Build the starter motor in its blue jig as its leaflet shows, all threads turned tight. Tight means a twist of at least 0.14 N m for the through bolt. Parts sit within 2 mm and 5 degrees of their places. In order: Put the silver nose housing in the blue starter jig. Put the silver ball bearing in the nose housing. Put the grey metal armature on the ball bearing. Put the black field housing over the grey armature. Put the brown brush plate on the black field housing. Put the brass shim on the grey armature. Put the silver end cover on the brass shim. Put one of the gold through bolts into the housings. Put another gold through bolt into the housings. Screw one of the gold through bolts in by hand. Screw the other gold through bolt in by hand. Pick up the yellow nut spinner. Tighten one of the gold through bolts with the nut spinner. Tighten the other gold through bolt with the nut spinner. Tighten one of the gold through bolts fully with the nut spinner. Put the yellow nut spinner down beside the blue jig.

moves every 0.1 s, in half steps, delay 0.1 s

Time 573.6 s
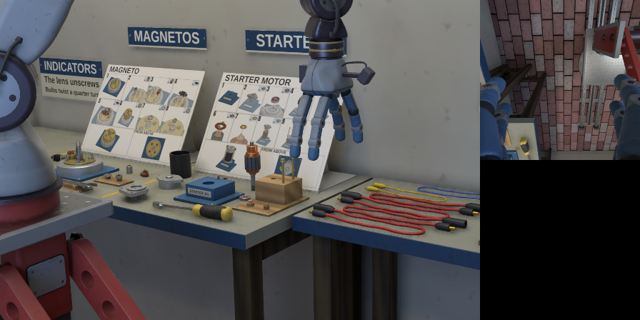C514 R541579593500600500439500420126t518426647i518574647m482574647r482426647e468458577

hold
B501500497
B505500491
B510500481
B516500471
B521500462
B526501453
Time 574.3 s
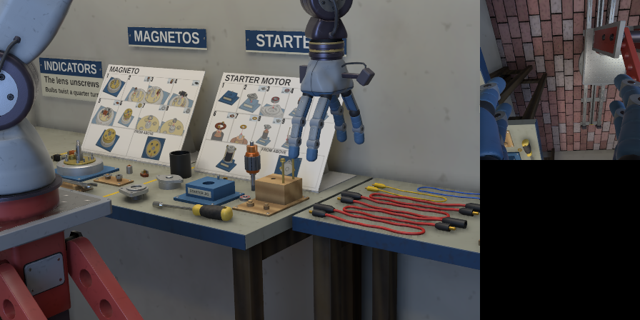C514 R541579590500600500436500423126t518426647i518574647m482574647r482426647e467458578

B531502445
B536504437
B540506431
B544508425
B546511421
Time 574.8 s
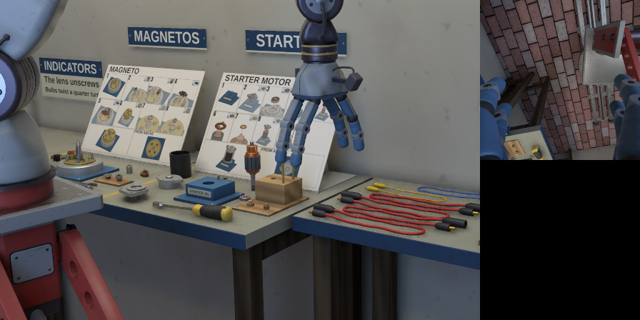C514 R535579578500600500420500440126t518426647i518574647m482574647r482426647e460458584

B548515417
B549518415
B549521414
B547524414
B544526415
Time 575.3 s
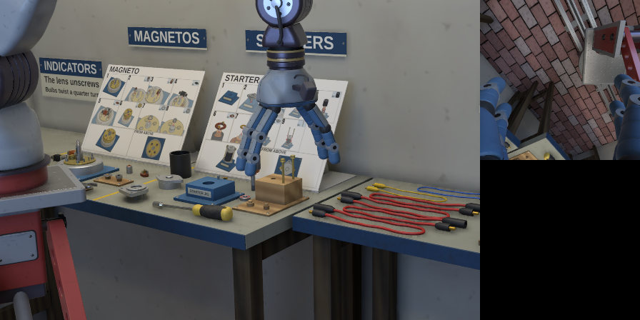C514 R518579561500600500406500466126t518426647i518574647m482574647r482426647e447458589

B541528417
B537529421
B533529425
B529528431
B525526437
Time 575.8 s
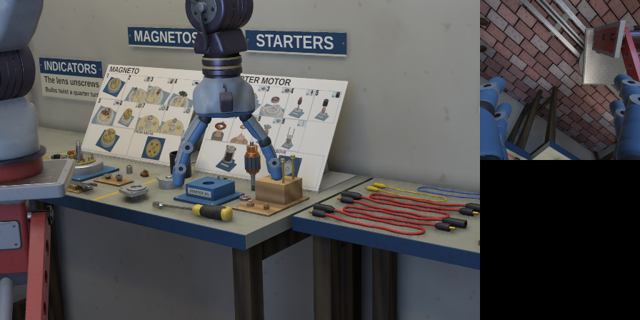C514 R493579545500600500400500494126t518426647i518574647m482574647r482426647e432458591

B520524445
B515521453
B512517461
B509513470
B506509480
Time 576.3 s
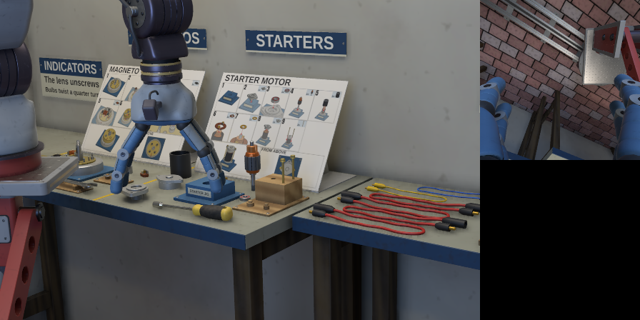C514 R474579536500600500401500512126t518426647i518574647m482574647r482426647e423458591

B503504491
hold
hold
R508500509500492500500t500502500i500498500m500498500r500502500 B500501500
R519502521500482500500t500506500i500494500m500494500r500506500
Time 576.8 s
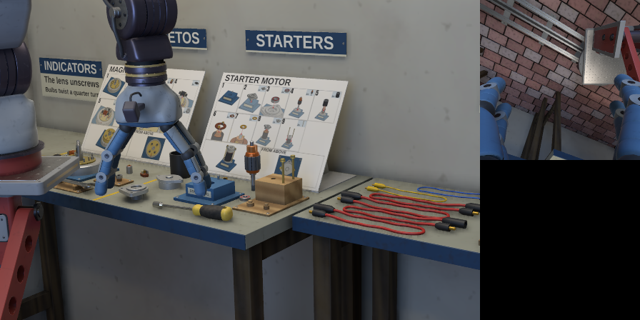C514 R471579535500600500401500514126t518426647i518574647m482574647r482426647e422458592

R536504541500464500500t500509500i500491500m500491500r500509500
R552506559500448500500t500510500i500490500m500490500r500510500
R560506575500436500500t500509500i500490500m500490500r500510500
R564508585500430500500t500507500i500490500m500490500r500510500
R562508589500428500500t500506500i500489500m500489500r500511500
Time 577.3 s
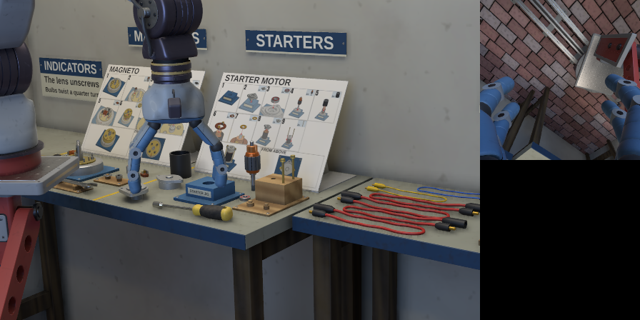C514 R482580549500600500404500473104t518440647i518560647m482560647r482440647e428458599

R559508591502428499500t500505500i500489500m500489500r500511500
R552508592502428499500t500506500i500489500m500489500r500511500
R550508596502428499500t500507500i500496500m500496500r500504500
R546508597500428500500t500508500i500496500m500496500r500504500
R542506599500428500500t500508500i500497500m500497500r500503500
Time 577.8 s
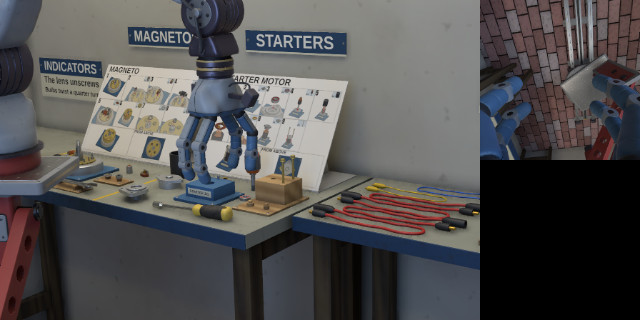C514 R497582573500600500439500420081t518450647i518546647m482546647r482454647e435457609

R538508599502428499500t500501500i500493500m500493500r500507500
R532508601502428499500t500512499i500475496m500475496r500525496
R527508601500426500500t500499500i500499500m500499500r500501500
R525508605500426500500t500501500
R522508605503426501500t500498500i500512501m500512501r500488501
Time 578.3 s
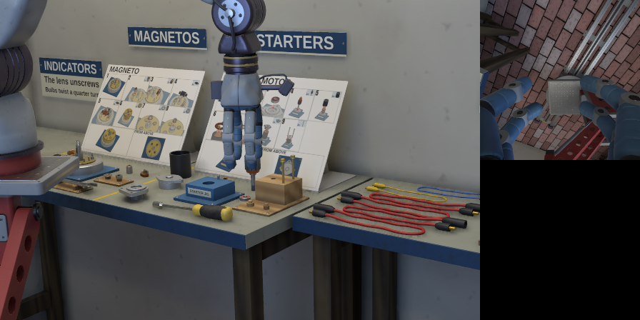C514 R506584598500600499500499400060t518458647i518534646m482534646r482466646e440457621

R515508605503428501500
R511508605502426499500
R506508605500426500500
R503508605500426500500
R499508605502426499500
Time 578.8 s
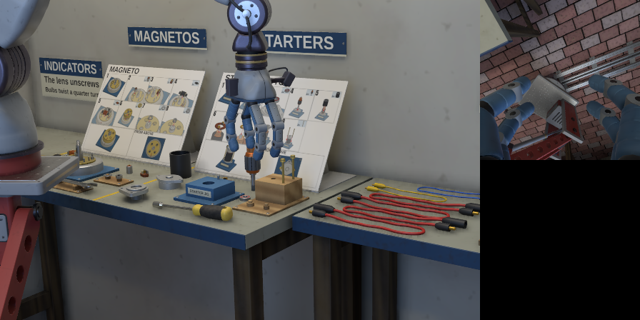C514 R509586626499600499562500421069t518457647i518543647m482543647r482457647e442457634

R492508605503426501500
R486508604501426502500
R483508603500426500500
R481508603502426499500
R475508602502424499500
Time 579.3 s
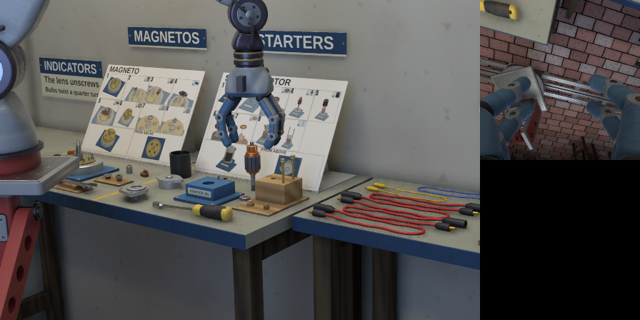C514 R507588650500600499595500470069t518457647i518543647m482543647r482457647e441457644

R470510601501424502500
R466508598501424502500
R463508598501426502500
R459508595502424499500
R455510593502424499500
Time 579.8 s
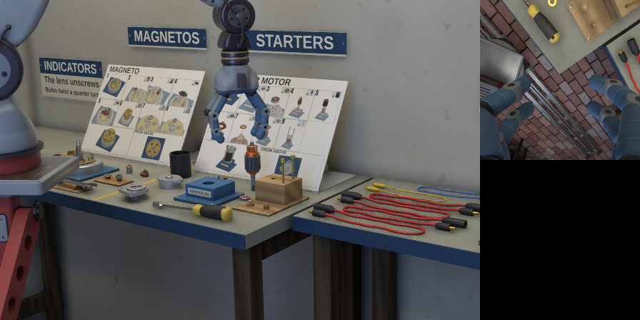C514 R498590678500600499591501542069t518457647i518543647m482543647r482457647e438457659

R449510590501424502500
R445510588501424502500
R443508585501424502500
R440508584502424499500
R436510582500424500500
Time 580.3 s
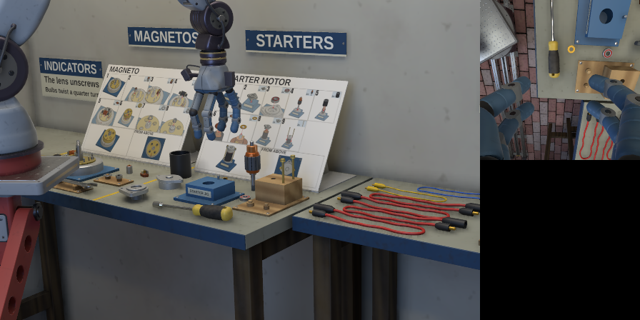C514 R485593701500600500544500590069t518457647i518543647m482543647r482457647e432457671

R431510578501424502500
R428510573501422502500
R426510569501422502500
R422510567500422500500
R420510564500424500500
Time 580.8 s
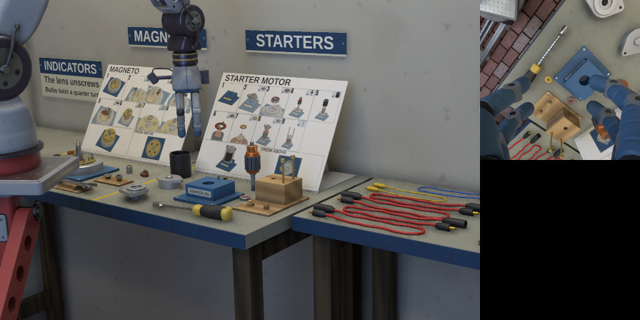C514 R466595721500600499476500597069t518457647i518543647m482543647r482457647e424458681

R416510559501422502500
R415512557501422502500
R412512552501422502500
R412512547501424502500
R416512540501428502500
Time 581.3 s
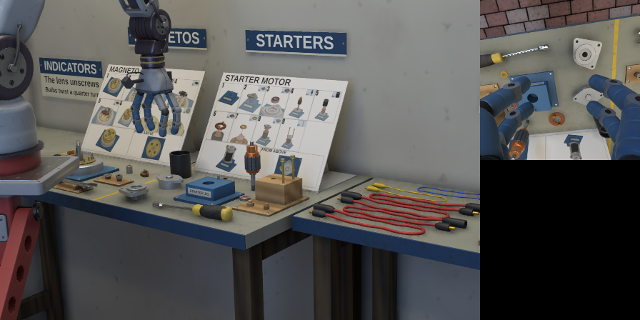C514 R447598734500600500424500565069t518457647i518543647m482543647r482457647e416458689

R422512534500434500500
R441510524500452500500
R464508514501470502500
R485504507501486502500
R495502503
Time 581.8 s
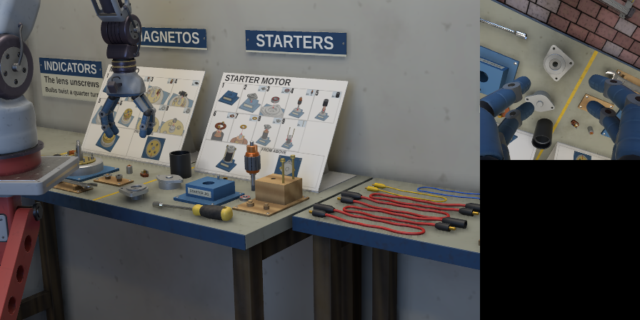C514 R430601742500600500402500519069t518457647i518543647m482543647r482457647e408459695

hold
hold
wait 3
R502500499
hold
hold
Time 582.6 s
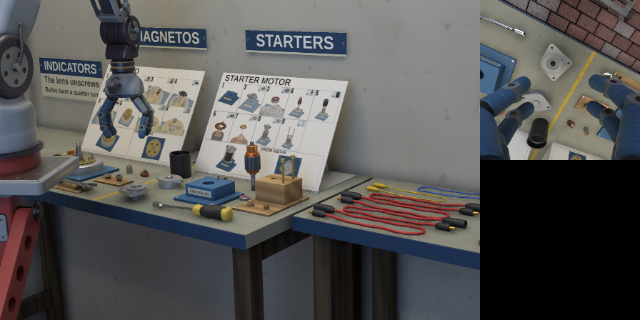C514 R429601742500600500402500519069t518457647i518543647m482543647r482457647e408459695

hold
R502512499
R502528496
R507556493
R508576490
R510590489
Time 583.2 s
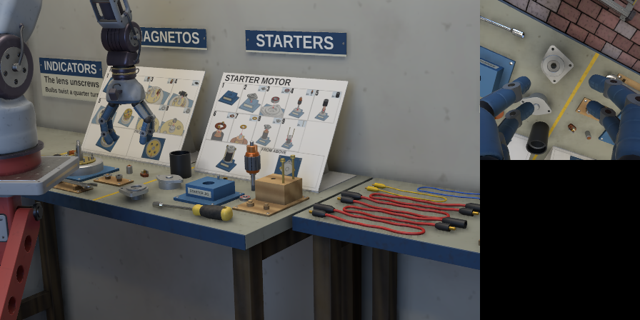C514 R430609741500600500402500519069t518457647i518543647m482543647r482457647e412465701

R507586488
R507566493502500499500
R502540496
R502518499
R500508500
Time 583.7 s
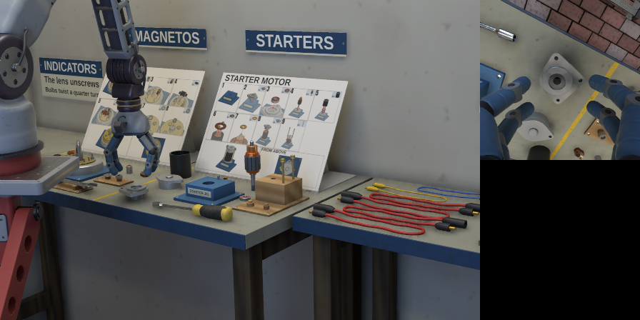C514 R432625739500600500402500519069t518457647i518543647m482543647r482457647e417474709

hold
hold
R500510500
R500522500500502500500
R500540500
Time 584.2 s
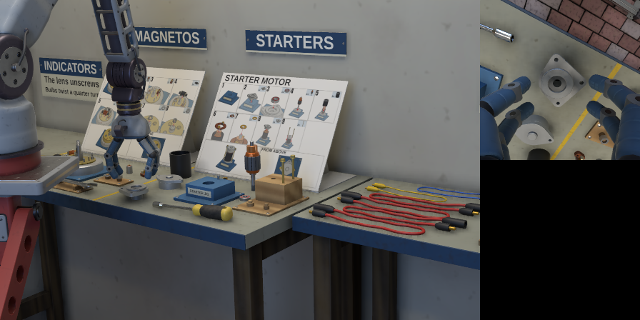C514 R432628739500600500402500519069t518457647i518543647m482543647r482457647e417476710

R500548500
R499544503
R500528500
R499514498
hold
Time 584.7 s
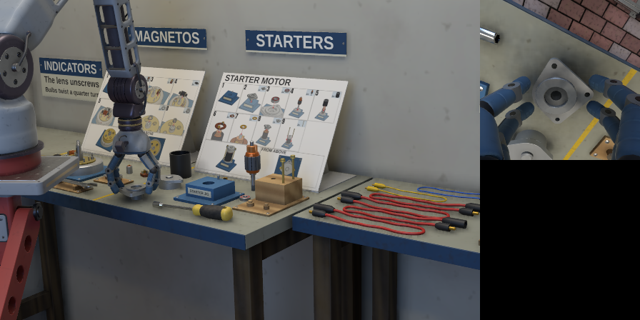C514 R432637739500600500402500519069t518457647i518543647m482543647r482457647e420483715

hold
Rt500502500i500498500m500498500r500502500
Rt500505500i500495500m500495500r500505500
Rt500508500i500491500m500491500r500509500
Rt500510500i500489500m500489500r500511500
Rt500505499i500493499m500493499r500507499
Rt500516496i500476494m500477494r500523494
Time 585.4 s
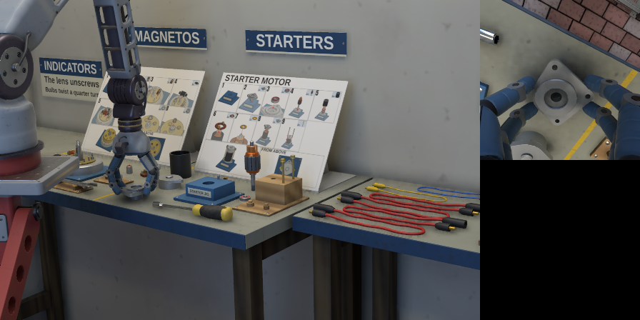C514 R432637739500600500402500519056t518464647i518536647m482536647r482464647e420483715

Rt500529491i500459485m500460485r500540485
Rt500534487i500453479m500453479r500547479
Ri500455480m500455481r500545480
Rt499531489i500456482m500457482r500543482
Rt499528490i500458483m500459483r500541483
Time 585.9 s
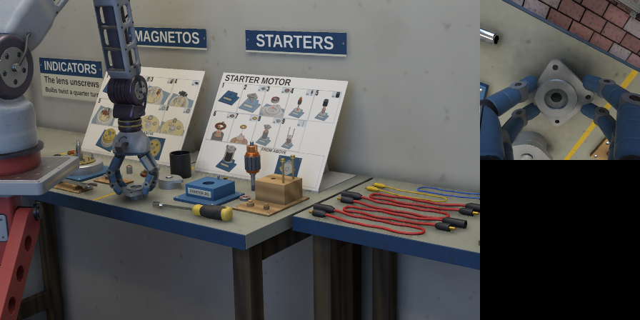C514 R432637739500600500402500519051t520467646i518534646m482533646r482467646e420483715

Rt499527491i500459484m500460485r500539485
Ri500460485m500461485
R500496500t499526492i500461486m500462486r500538486
R501486502
R504472500500504500500
R518458498500522500500
R536450496500546500500i500462486m500463486r500537486
R553454497500566500500
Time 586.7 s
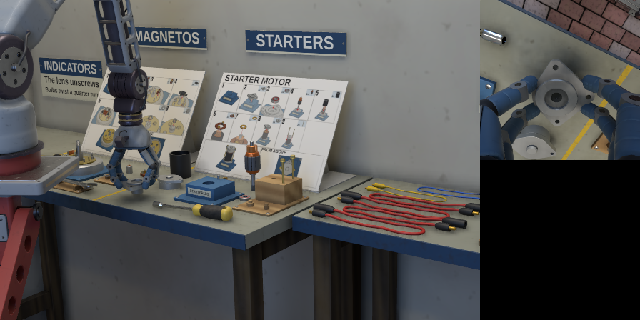C514 R433632739500600500403500525051t520467646i518534646m482533646r482467646e419479712

R563464495500576500500
R568474494500582500500
R569478496500584500500
R569482496500584500500
R569484496499584498500
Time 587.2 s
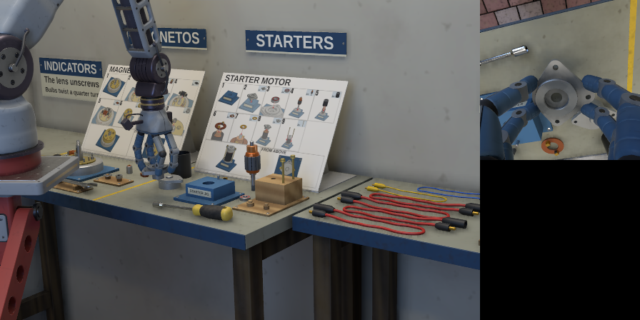C514 R451623738500600500445500584051t520467646i518534646m482533646r482467646e428475703

R569486493499584498500
R568488494500584500500
R568492494500584500500
R568496494500584500500
R565498494499578498500t499525492i501462486m501463487r501537487
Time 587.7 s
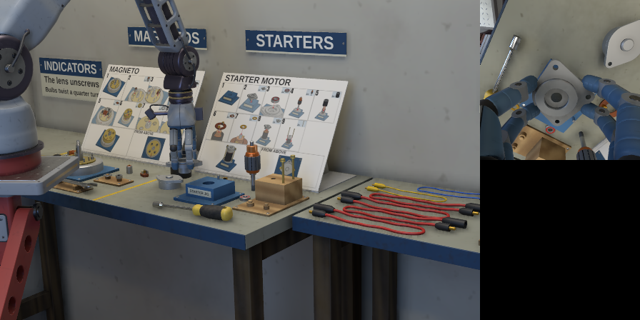C514 R468620736500600500517500599051t520467646i518534646m482533646r482467646e436477699

R557500496501570497500
R541504497502552499500
R524506496500532500500i501462486m501463486r501537486
R512504500500514500500i501462486m501463486r501537486
R503502501i501462486m501463486r501537486
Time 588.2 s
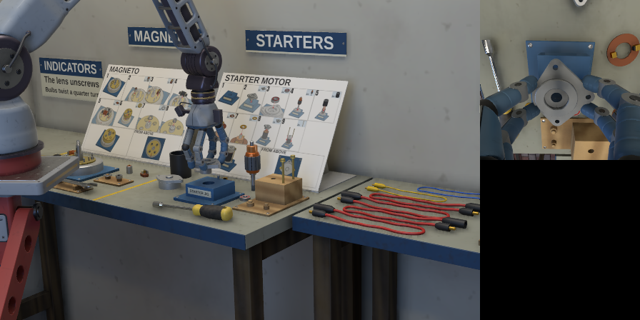C514 R479621735500600499560500580051t520467646i518534646m482533646r482467646e441480697

Ri501462486m501463486r501537486
R500500500500500500500i501462486m501463486r501537486
Ri502462486m502463486r502537486
Ri502462486m502463486r502537486
R500500500i502462486m502463486r502537486
R502510499i502462486m502463486r502537486
R503520501501500502500i502462486m502463486r502537486
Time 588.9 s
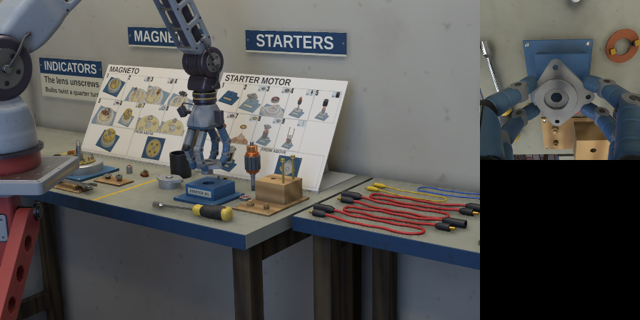C514 R480621735500600500561500579051t520467646i518534646m482533646r482467646e441481698

R503528501i502462485m502463486r502537486
R501530502i502462485m502463486r502537486
R500528500i502462486m502463486r502537486
R500524500t498526492i502462486m502463486r502537486
R500520500i502462485m502463486r502537486
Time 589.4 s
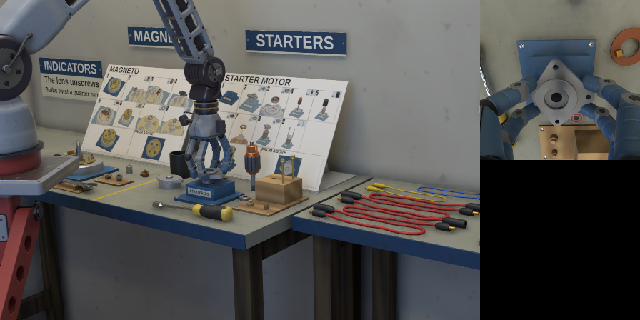C514 R480628735500600500561500579051t520467646i518534646m482533646r482467646e444486700

R500518500i502462485m502463486r502537486
Ri502462486m502462487r502537487
Ri502462486m502462486r502537486
Ri502461486m502462486r502538486
Ri502461486m502462486r502538486
Rt499520495i502470491m502471491r502529491
Rt500507498i501489498m501489498r501510498
Rt500499500i500500501m500500501r500500501
Ri500501500m500501500r500500501
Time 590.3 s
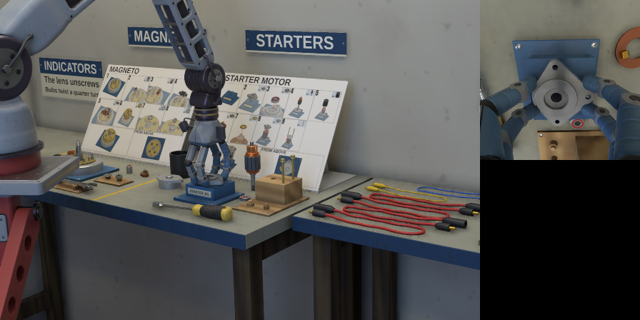C514 R480631735500600500561500579053t519465646i518535646m482534646r482465646e445487701

R499504498r500501500
Rt499500500i500500499m500501500r500500499
Rt500498500i500502500m500502500r500498500
Rt500496500i500503500m500504500r500496500
Ri500504500r500495500
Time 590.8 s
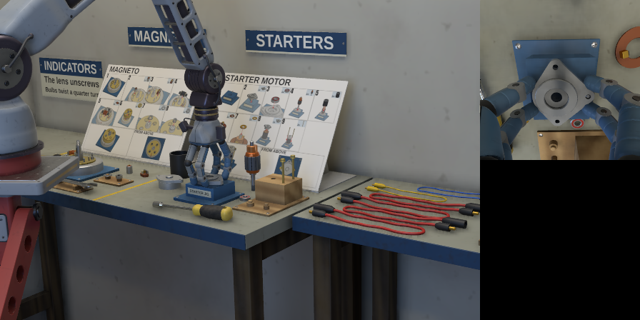C514 R480631735500600500561500579059t519463646i518537646m482536646r482464646e445487701

Rm500504500
R500500500m500503500r500496500
R500490500r500497501
R500478500t500501500r500499501
R500470500t500501500i500500501m500500501
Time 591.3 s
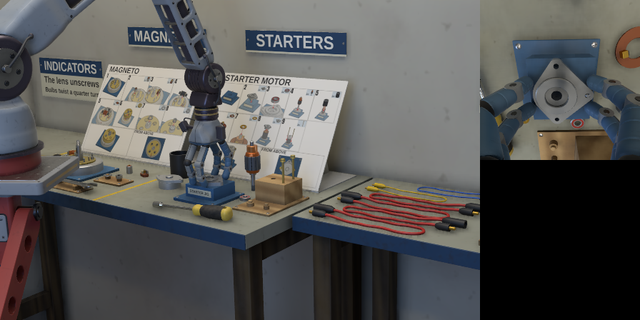C514 R480630735500600500561500579064t519460646i518540646m482540646r482459646e445487700

R500470500t500500501r500501500
R500480500t500499500r500501500
Ri500499500
hold
hold
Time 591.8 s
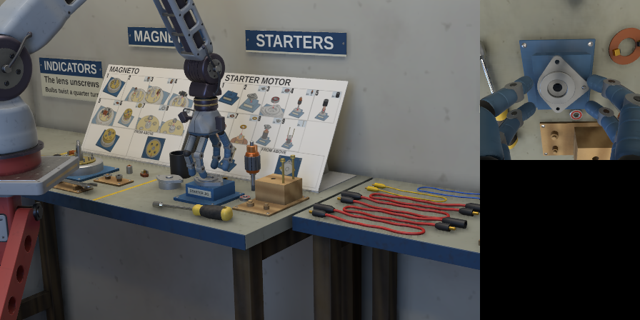C514 R480625735500600500561500579064t519460646i518540647m482540647r482460646e443483698

hold
Rt500495502i500505501m500505501r500495501
Rt500485503i500516502m500516502r500484502
Rt500475502i500527501m500527501r500473501
Rt500476500i500528499m500528499r500472499
Rt500481498i500519498
Rm500509498
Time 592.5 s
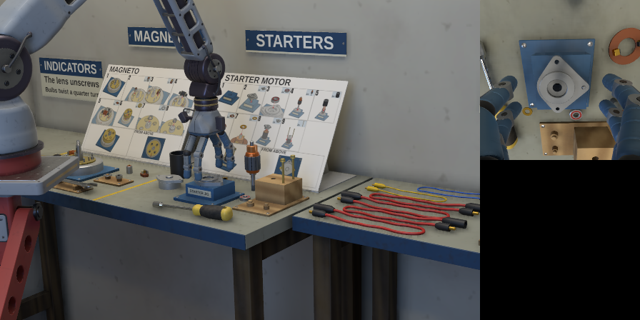C514 R480625735500600500561500579120t519433649i518569648m482569648r482431648e443483698

Rt499496498
hold
R500498500t500502500i500499500m500499500r500501500
R500486500t500505500i500495500m500495500r500505500
R502470499500498500500t500509500i500492500m500492500r500508500
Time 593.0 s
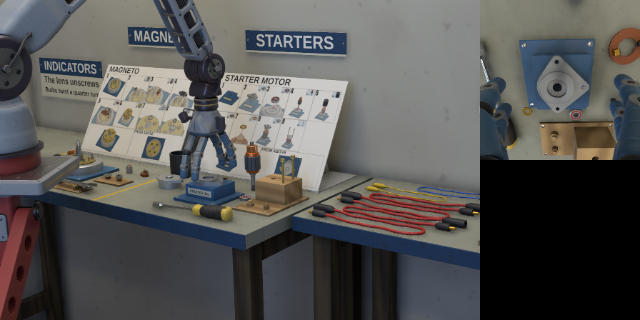C514 R480624735500600500561500579126t518427647i518573647m482573647r482427647e442482698

R508446495496492500500t500510500i500490500m500490500r500510500
R518428488490484499500t500510499i500490499m500490499r500510499
R536428479483468499500t500507499i500490499m500490499r500509499
R552444469473452498500t500505500i500497500m500497500r500503500
R563476462465442494500t500503500i500497500m500497500r500503500
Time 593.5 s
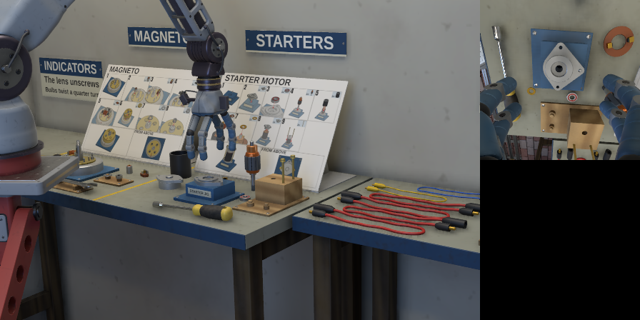C514 R485610732501600492547507588099t518442646i518557647m482557646r482443646e440476694

R567502459463436491500t500503502i500486501m500486501r500514501
R567530459464436488500t500496500i500499500m500499500r500501500
R562546460466438484500t500499500i500501500m500501500r500499500
R552560466473446484500t500501499
R542562473481456486500
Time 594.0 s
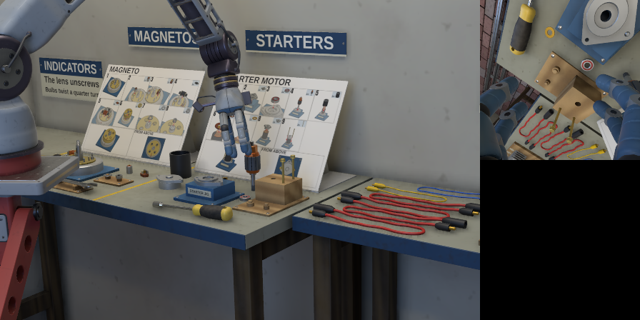C514 R502613721521592468498534594096t518442647i518554647m482554647r482446647e445485699

R525554484489472490500
R511538491494486494500
R503520498498496497500
R500510500
hold
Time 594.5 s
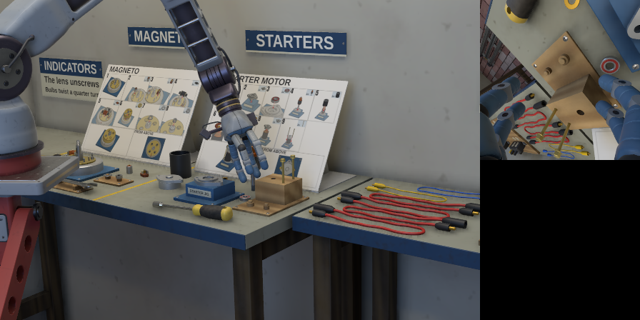C514 R507623717532588465484541590094t518445646i518555647m482555647r482445647e447491701

hold
hold
R501508502
R503520505
R503532505
R501540502
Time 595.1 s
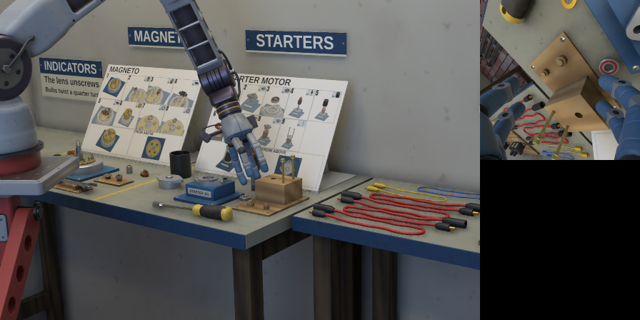C514 R508626718532588466485541590094t518445646i518555647m482555647r482445647e448494702

R502536499
R500524500
R500510500
R500504500
hold
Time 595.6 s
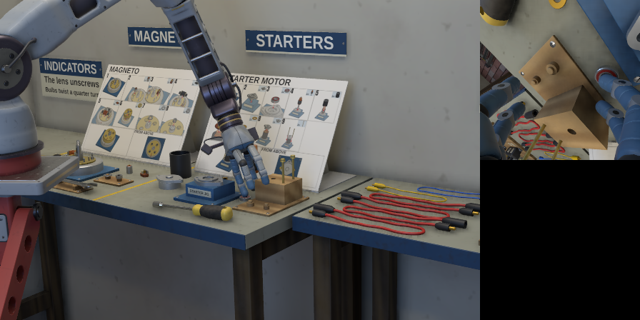C514 R508632718532588466485541590094t518445646i518555647m482555647r482445647e450498704

hold
hold
Ri500501499
R500502500
Ri500502499
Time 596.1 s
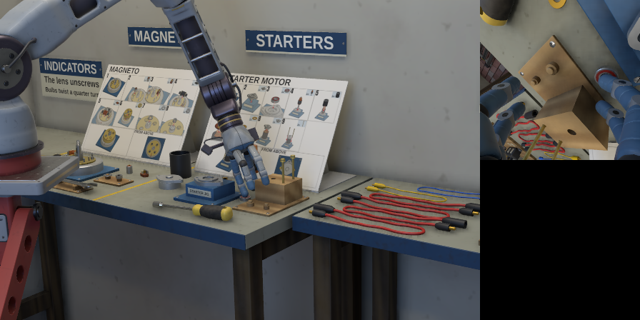C514 R508632718532588466485541590094t518445646i518555646m482555647r482445647e450498704

Ri500501500
hold
Ri500501500
hold
R493502497i500502500
R487502491
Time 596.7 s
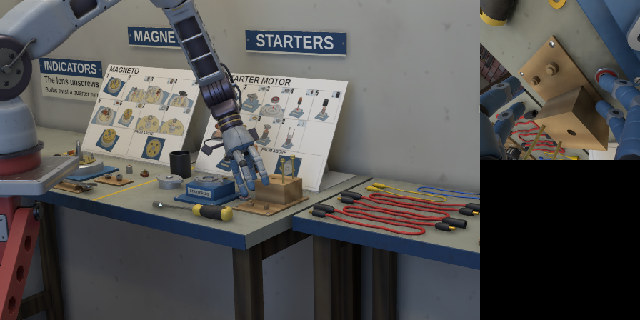C514 R507633718532588466485541590095t518445646i518555646m482555647r482445647e450498704

R484500489499498498500
R485500488i500500501
R491500494
hold
R499500498i500499500
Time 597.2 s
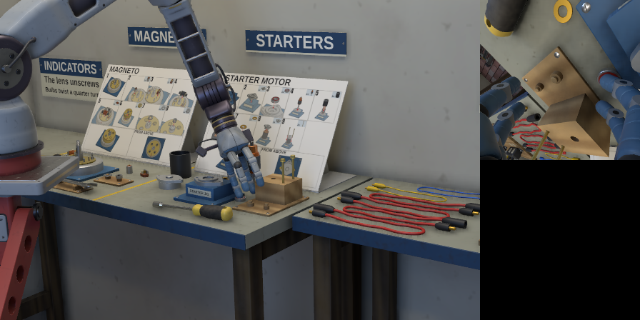C514 R505633716533588466484541590096t518445646i518556647m482555647r482445647e449496704

hold
hold
hold
R493500485
R484500472
R481500463
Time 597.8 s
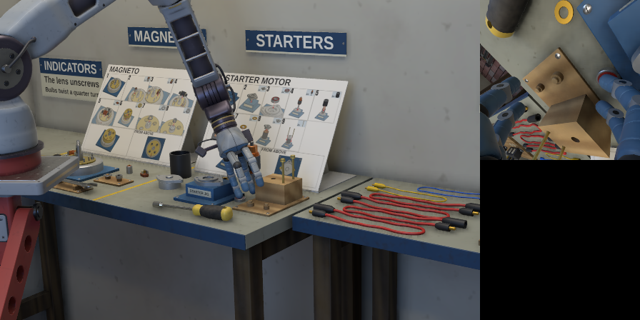C514 R504633714533588466484541590095t518445646i518555647m482555647r482445647e449495703

R479500464
R481500463
R480500465
R488500477
hold
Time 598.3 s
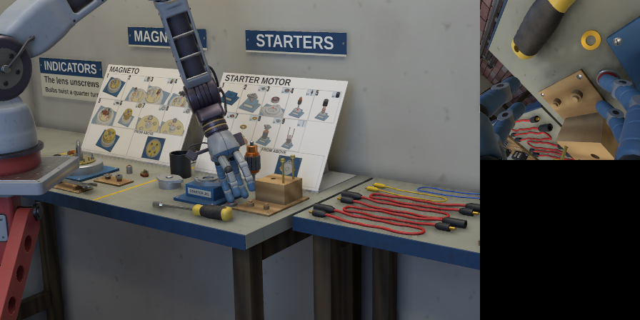C514 R498633705533588466484541590095t518445646i518555647m482555647r482445647e449491700

hold
hold
R500498500
R500486500
R500470500t500502500i500499500m500499500r500501500
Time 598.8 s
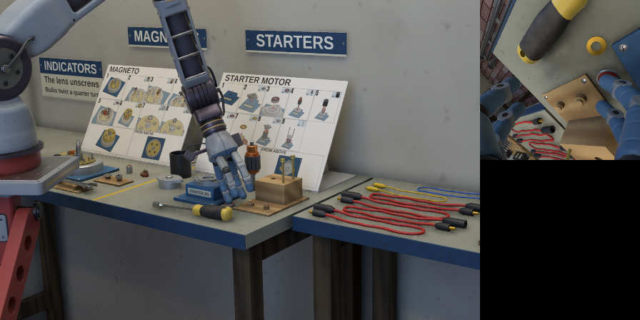C514 R498632704533588466484541590095t518445646i518555647m482555647r482445647e448490700

R500450500t500505500i500496500m500496500r500504500
R500434500t500509500i500492500m500492500r500508500
R500424500500502500500t500510499i500490500m500490500r500510500
R500422500501502502500t500508498i500489495m500489495r500511495
R500422500501502502500t500506497i500488490m500489490r500511490
